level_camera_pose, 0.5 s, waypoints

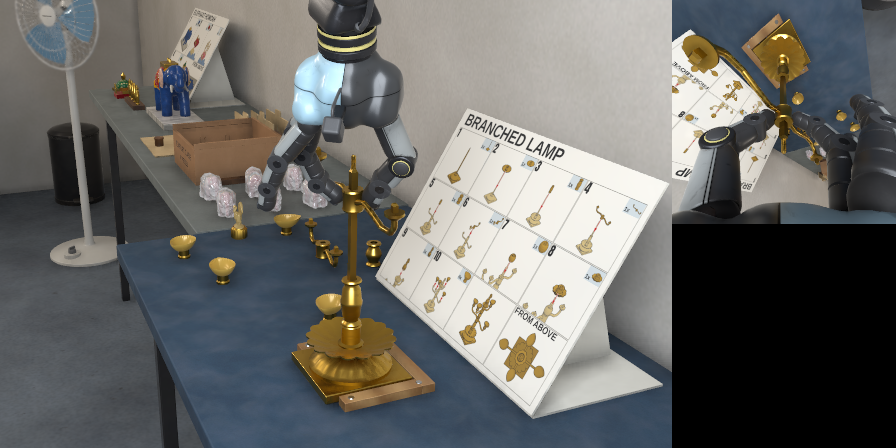R 21 279 884, 5 94 32, -97 -3 23, 20, tips 0 -23 175, 30 94 176, 0 20 177, -30 100 174. Base. Camera 522, 0 34 94, 100 -1 0
R505570471505594532403497523020t500500500i500500500m500500500r500500500 B500500500

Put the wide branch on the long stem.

R505583470509586550403497522005t500511496i500501500m500483494
